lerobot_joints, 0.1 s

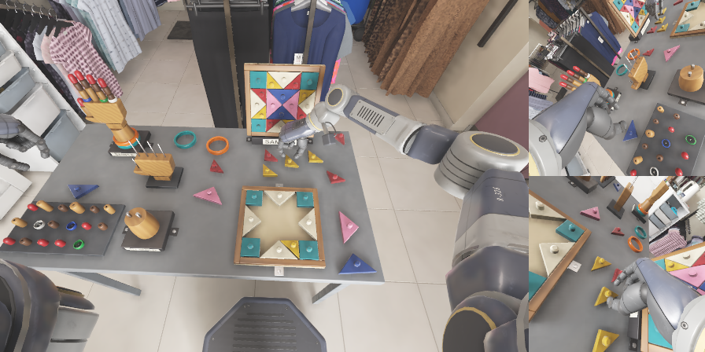R joints 22 77 -95 50 117 -59 -68, 591 -63 49, 0 0 -100, 11 99 0, 14, tips 15 26 125, 15 68 126, 7 44 74, -10 40 66, -21 39 59. L joints 84 71 -48 71 87 -100 -54, 411 528 221, 0 0 -100, -82 58 0, 14, tips 15 -27 124, 15 -68 125, 7 -44 74, -10 -40 66, -21 -39 59. Torso joints 527. Base. Head 2 55. Camera 106 4 617, 57 2 -82, 3 -100 0
{"right_j1.pos": 22.0, "right_j2.pos": 76.6, "right_j3.pos": -94.9, "right_j4.pos": 49.7, "right_j5.pos": 117.5, "right_j6.pos": -59.2, "right_j7.pos": -67.8, "right_grip.pos": 15, "right_thumb_x.pos": 15.2, "right_thumb_y.pos": 26.3, "right_thumb_z.pos": 124.6, "right_index_x.pos": 15.1, "right_index_y.pos": 67.9, "right_index_z.pos": 125.7, "right_middle_x.pos": 6.6, "right_middle_y.pos": 43.6, "right_middle_z.pos": 74.1, "right_ring_x.pos": -9.8, "right_ring_y.pos": 40.1, "right_ring_z.pos": 65.8, "right_little_x.pos": -20.9, "right_little_y.pos": 39.4, "right_little_z.pos": 59.1, "left_j1.pos": 83.9, "left_j2.pos": 70.6, "left_j3.pos": -48.4, "left_j4.pos": 70.6, "left_j5.pos": 87.4, "left_j6.pos": -99.7, "left_j7.pos": -54.0, "left_grip.pos": 15, "left_thumb_x.pos": 14.9, "left_thumb_y.pos": -26.5, "left_thumb_z.pos": 124.3, "left_index_x.pos": 15.1, "left_index_y.pos": -67.9, "left_index_z.pos": 125.1, "left_middle_x.pos": 6.7, "left_middle_y.pos": -43.9, "left_middle_z.pos": 74.1, "left_ring_x.pos": -9.8, "left_ring_y.pos": -40.1, "left_ring_z.pos": 65.7, "left_little_x.pos": -20.9, "left_little_y.pos": -39.2, "left_little_z.pos": 59.3, "t1.pos": 526.7, "forward.pos": 0.0, "left.pos": 0.0, "turn_left.pos": 0.0, "pan.pos": 1.9, "tilt.pos": 54.8}

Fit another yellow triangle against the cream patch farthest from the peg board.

{"right_j1.pos": 21.4, "right_j2.pos": 75.2, "right_j3.pos": -94.7, "right_j4.pos": 48.2, "right_j5.pos": 117.0, "right_j6.pos": -58.8, "right_j7.pos": -69.1, "right_grip.pos": 15, "right_thumb_x.pos": 15.3, "right_thumb_y.pos": 26.1, "right_thumb_z.pos": 124.6, "right_index_x.pos": 15.1, "right_index_y.pos": 67.6, "right_index_z.pos": 125.6, "right_middle_x.pos": 6.6, "right_middle_y.pos": 43.8, "right_middle_z.pos": 74.1, "right_ring_x.pos": -9.9, "right_ring_y.pos": 40.0, "right_ring_z.pos": 65.8, "right_little_x.pos": -21.4, "right_little_y.pos": 39.5, "right_little_z.pos": 58.4, "left_j1.pos": 83.9, "left_j2.pos": 70.6, "left_j3.pos": -48.4, "left_j4.pos": 70.5, "left_j5.pos": 87.4, "left_j6.pos": -99.7, "left_j7.pos": -54.0, "left_grip.pos": 15, "left_thumb_x.pos": 14.7, "left_thumb_y.pos": -26.3, "left_thumb_z.pos": 124.3, "left_index_x.pos": 14.9, "left_index_y.pos": -67.6, "left_index_z.pos": 125.1, "left_middle_x.pos": 6.6, "left_middle_y.pos": -44.1, "left_middle_z.pos": 73.7, "left_ring_x.pos": -9.8, "left_ring_y.pos": -40.0, "left_ring_z.pos": 65.7, "left_little_x.pos": -20.6, "left_little_y.pos": -39.2, "left_little_z.pos": 59.4, "t1.pos": 526.7, "forward.pos": 0.0, "left.pos": 0.1, "turn_left.pos": 0.0, "pan.pos": 1.8, "tilt.pos": 54.8}
